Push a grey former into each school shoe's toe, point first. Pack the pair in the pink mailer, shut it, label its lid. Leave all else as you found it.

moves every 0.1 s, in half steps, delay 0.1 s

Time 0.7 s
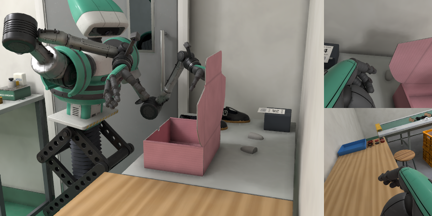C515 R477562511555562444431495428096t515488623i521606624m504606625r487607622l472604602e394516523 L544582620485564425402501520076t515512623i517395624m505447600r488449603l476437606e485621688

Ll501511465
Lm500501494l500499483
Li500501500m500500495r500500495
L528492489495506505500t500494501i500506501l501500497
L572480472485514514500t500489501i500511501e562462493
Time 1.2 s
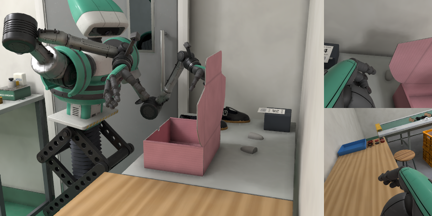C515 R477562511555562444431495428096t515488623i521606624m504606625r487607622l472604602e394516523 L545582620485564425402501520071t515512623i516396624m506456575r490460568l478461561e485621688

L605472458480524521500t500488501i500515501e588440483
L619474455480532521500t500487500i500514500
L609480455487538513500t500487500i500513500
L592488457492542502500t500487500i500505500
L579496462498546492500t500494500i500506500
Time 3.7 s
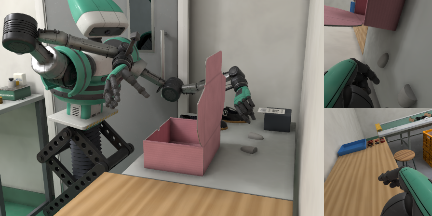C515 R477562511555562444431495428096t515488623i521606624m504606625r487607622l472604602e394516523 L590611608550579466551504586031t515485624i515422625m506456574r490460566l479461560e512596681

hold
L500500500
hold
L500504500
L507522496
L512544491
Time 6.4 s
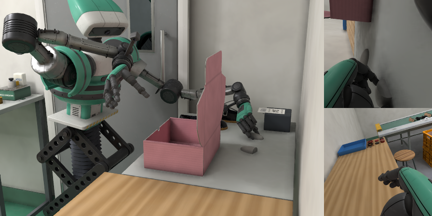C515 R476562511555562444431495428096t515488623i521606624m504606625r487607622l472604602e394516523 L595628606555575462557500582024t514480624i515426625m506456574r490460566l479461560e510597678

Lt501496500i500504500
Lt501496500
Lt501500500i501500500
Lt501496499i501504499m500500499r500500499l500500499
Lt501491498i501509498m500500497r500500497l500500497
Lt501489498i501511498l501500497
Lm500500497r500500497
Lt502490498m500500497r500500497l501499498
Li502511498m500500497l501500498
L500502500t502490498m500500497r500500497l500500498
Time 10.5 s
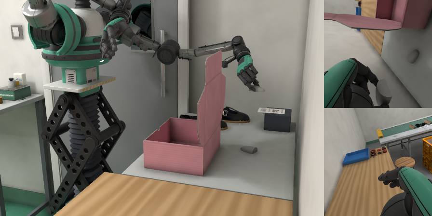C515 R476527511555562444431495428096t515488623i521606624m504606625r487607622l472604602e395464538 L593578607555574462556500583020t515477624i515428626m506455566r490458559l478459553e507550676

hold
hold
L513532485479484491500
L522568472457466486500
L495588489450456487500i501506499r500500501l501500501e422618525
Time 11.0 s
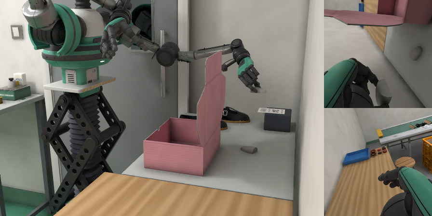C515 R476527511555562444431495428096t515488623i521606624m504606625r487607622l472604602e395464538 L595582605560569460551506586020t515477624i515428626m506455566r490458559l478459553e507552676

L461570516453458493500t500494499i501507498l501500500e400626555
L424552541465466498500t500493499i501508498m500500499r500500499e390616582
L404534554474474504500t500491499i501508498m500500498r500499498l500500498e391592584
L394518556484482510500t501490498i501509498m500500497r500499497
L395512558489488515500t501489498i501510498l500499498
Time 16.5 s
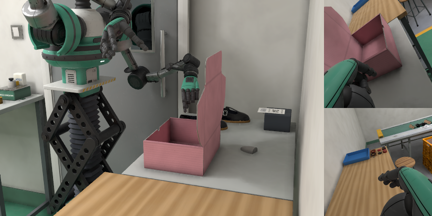C515 R476527511555562444431495428096t515488623i521606624m504606625r487607622l472604602e395464538 L525604626498599488514512598064t515506625i515400625m506456574r490460566l479461559e470585703

hold
hold
L500530502499500504500
L502560501499500506500
L499574502500500508500
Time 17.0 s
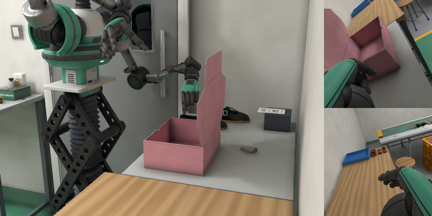C515 R476527511555562444431495428096t515488623i521606624m504606625r487607622l472604602e395464538 L524608626495599486515514598064t515506625i515400625m506456574r490460566l479461559e470585703

L499566504500500500500
L504550507501500479500
L514536509502500458500
L526520504500500442500
L533514500501500438500e460508520
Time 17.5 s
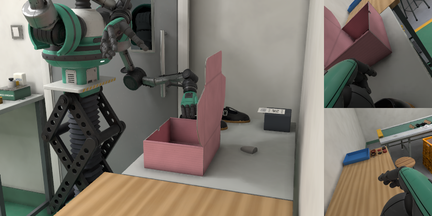C515 R477527511555562444431495428096t515488623i521606624m504606625r487607622l472604602e395464538 L527621627510599487517511598064t515506625i515400625m506456574r490460566l479461559e464586705

L540510494501502438500e464506511
L543510490500504442500e473504507
L545510489499506447500
L543512492500506451500
L544512494499510455500
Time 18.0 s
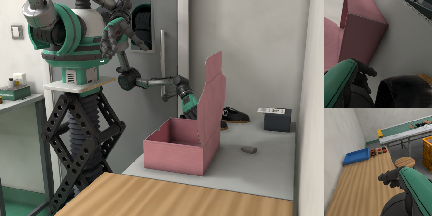C515 R476527511555562444431495428096t515488623i521606624m504606625r487607622l472604602e395464538 L539624625556582486524500597064t515506625i515400625m506456574r490460566l479461559e457587708

L542510494498512459500
L537506499499510471500
L529502499498506484500
L519500502
hold
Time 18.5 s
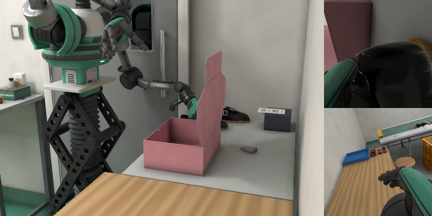C515 R476527511555562444431495428096t515488623i521606624m504606625r487607622l472604602e395464538 L549625624574564481530494595064t515507625i515400625m506456574r490460566l479461559e459586710

hold
hold
L473494500501494504500
L449488500500488510500
L435478501500486516500e443514493
L439464502501488520500e455510492
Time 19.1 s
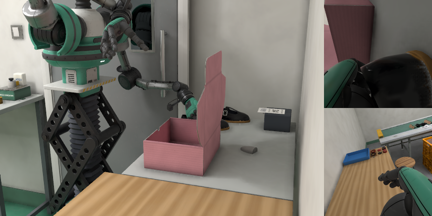C515 R477527511555562444431495428096t515488623i521606624m504606625r487607622l472604602e395464538 L545624625573567483527495596064t515507625i515400625m506456574r490460566l479461559e456587710

L443448503500494525500e474506496
L451434504500498527500
L462422503501500529500
L473416498500500527500t500498500i500502500
L482428484500500518500t500492500i500508500
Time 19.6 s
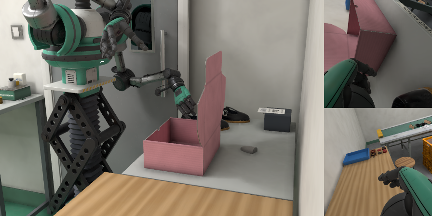C515 R476527511555562444431495428096t515488623i521606624m504606625r487607622l472604602e395464538 L531611626558580487522500598064t515507625i515400625m506456574r490460566l479461559e451588710

L488448468500500510500t500489500i500512500
L491464455t500489500i500511500e523504457
L493470452t499490500i500511500e520504456
L492472450t499489500i500510500e519504458
L493474452t500498500i500503500e521502460
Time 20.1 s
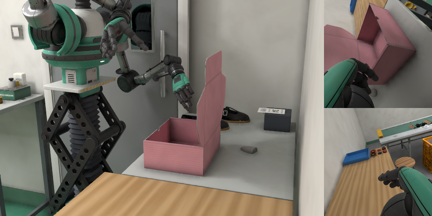C515 R476526511555562444431495428096t515488623i521606624m504606625r487607622l472604602e395464538 L527598618551585487521502598043t515493625i515415626m506456574r490460566l479461559e457589702

L492472450i500501500
L492472450t500498500i500502500e532494472
L493474452t500497500e540490480
L493476454i500502500e538490478
L492476457i500503500e536488479
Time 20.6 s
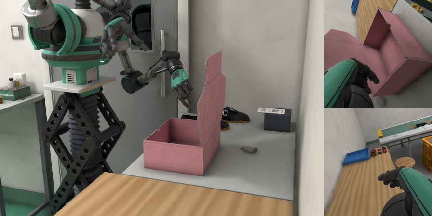C515 R476527511555562444431495428096t515488623i521606624m504606625r487607622l472604602e395464538 L525592606551585488521502598034t515488625i515421626m506456574r490460566l479461559e465588694

L493478463t501494499i501507499m500500499r500500499l500500499e536486487
L497486478t500499500i500501500m500500501r499500500l500500501e526488496
Lt500499500i500497500l500500501
L500500500m500500501
hold
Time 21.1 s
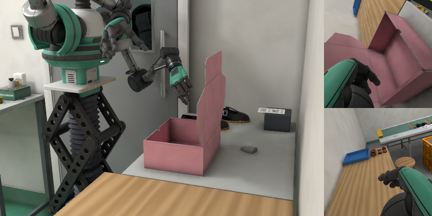C515 R476527511555562444431495428096t515488623i521606624m504606625r487607622l472604602e395464538 L524588598551585487521502598030t515485625i515424625m506457575r490460566l478461560e472586690

Lr501500500
B502499496
B508496483
B516492465
B524489448
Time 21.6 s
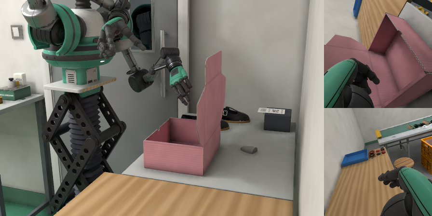C515 R473526508553562442429495430096t515488623i521606624m504606625r487607622l472604602e394464537 L523587594551585485524502597031t515485625i515421625m506457575r490460566l478461560e473586689

B529486437
B532484431
B532483431
B528485438
B522489450
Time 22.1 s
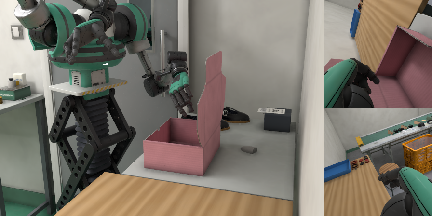C515 R454527484539562432415495447096t515488623i521606624m504606625r487607622l472604602e382464532 L521588557546585475545502589031t515485625i515421625m506457575r490460566l478461560e492586663

B514493467
hold
hold
hold
hold
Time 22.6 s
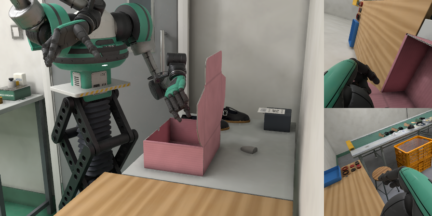C515 R445527478533562429412495454096t515488623i521606624m504606625r487607622l472604602e376464530 L518588545544585472552502586031t515485625i515421625m506457575r490460566l478461560e498586650

hold
hold
hold
hold
hold
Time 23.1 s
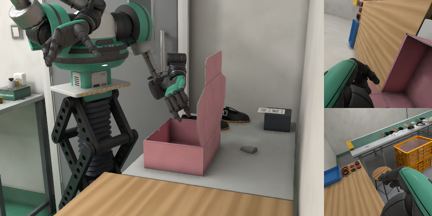C515 R445527478533562429411495454096t515488623i521606624m504606625r487607622l472604602e376464530 L518588545544585471552502586031t515485625i515421625m506457575r490460566l478461560e498586650

L516470539495494505500
L533442576490490509500
L542424599486488512500
L543424601487488513500e502498557
L544420598489488513500e502496543
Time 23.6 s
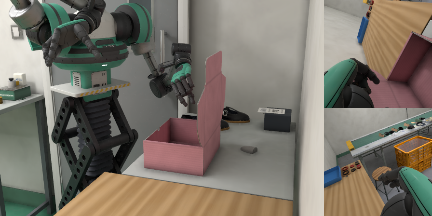C515 R445527478533562429412495454096t515488623i521606624m504606625r487607622l472604602e376464530 L524577560541585468546511588031t515485625i515421625m506457575r490460566l478461560e499586659

L547418593488488511500e510492533
L550414587490490511500e523488519
L551412582490492511500
L554408579490492511500
L556408577492492510500
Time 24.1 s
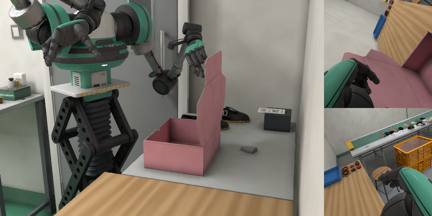C515 R445527478533562429411495454096t515488623i521606624m504606625r487607622l472604602e376464530 L536556582535586462537524590031t515485625i515421625m506457575r490460566l478461560e503584666

L559408574494494510500
L564406569494496510500e573446513
L569406564494498510500e578432533
L572406559496500509500e577420545
L579412553498502507500e570412543
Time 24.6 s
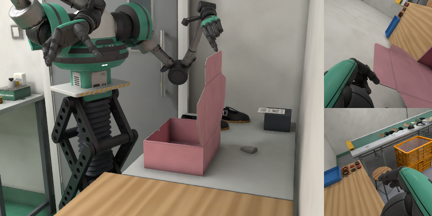C515 R445527478533562429411495454096t515488623i521606624m504606625r487607622l472604602e376464530 L551533599529586459531532589031t515485625i515421625m506457575r490460566l478461560e518572668

L587420545499504506500e561406541
L596448524504510507500e554412520
L599484503510516506500
L585538477515520503500
L564580460516520500500
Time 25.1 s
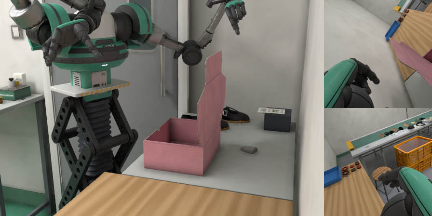C515 R445527478533562429411495454096t515488623i521606624m504606625r487607622l472604602e376464530 L573520606520589460537531588031t515485625i515421625m506457575r490460566l478461560e534551674

L539610449516520498500
L523618449516518496500
L513620450514516497500
L511618452514514497500
L508612455512512497500
